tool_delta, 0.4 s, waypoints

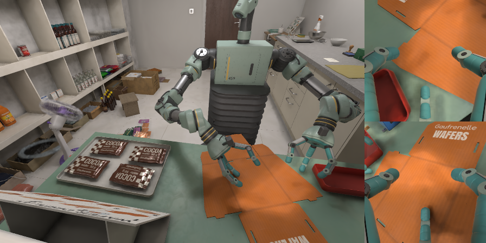R 190 463 370, 65 53 -54, -72 66 -22, 90, tips 0 -53 146, 46 26 147, -46 27 146. L 406 472 395, -49 69 -53, -87 -36 33, 90, tips 0 54 147, 46 -26 146, -45 -26 147. Base. Camera 527, -2 56 83, 100 3 0

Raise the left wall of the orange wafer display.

R493508507t500500500i500501500m500500500 L492495508500500500501t500500500i500500500m499499500 B500500500
